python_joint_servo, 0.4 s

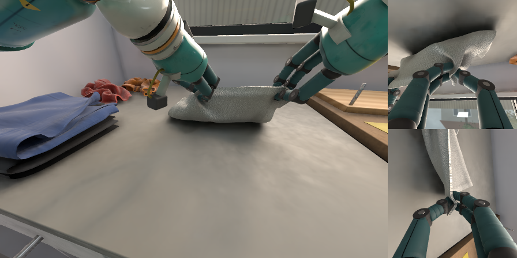R joints 114 68 -99 135 43 -56 111, 485 -85 904, 57 29 -77, 81 -9 57, 0, tips 0 -6 146, 12 4 147, -12 4 148. L joints 74 53 -63 140 -161 92 163, 480 83 897, 77 -16 -62, 30 95 12, 0, tips 0 9 145, 12 -6 146, -12 -8 146. Torso joints 422. Base. Head 14 32. Camera 188 22 977, 83 21 -52, 25 -97 0
right.servo_j([1.993, 1.184, -1.733, 2.352, 0.759, -0.977, 1.944])
right.gripper.move(0.000)
right.move_thumb(0.000, -0.006, 0.146)
right.move_index(0.012, 0.004, 0.147)
right.move_middle(-0.012, 0.004, 0.148)
left.servo_j([1.295, 0.930, -1.100, 2.438, -2.814, 1.607, 2.842])
left.gripper.move(0.000)
left.move_thumb(0.000, 0.009, 0.145)
left.move_index(0.012, -0.006, 0.146)
left.move_middle(-0.012, -0.008, 0.146)
torso.move(0.422)
base.move(0.000, 0.000, 0.000)
head.move(0.250, 0.550)

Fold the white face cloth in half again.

right.servo_j([1.923, 1.133, -1.745, 2.430, 0.592, -1.120, 2.060])
right.move_thumb(0.000, 0.026, 0.123)
right.move_index(0.012, -0.021, 0.132)
right.move_middle(-0.012, -0.025, 0.131)
left.servo_j([1.324, 0.938, -1.224, 2.470, -2.869, 1.619, 2.929])
left.move_thumb(0.000, -0.020, 0.126)
left.move_index(0.012, 0.017, 0.133)
left.move_middle(-0.012, 0.015, 0.133)
torso.move(0.424)
head.move(0.252, 0.549)
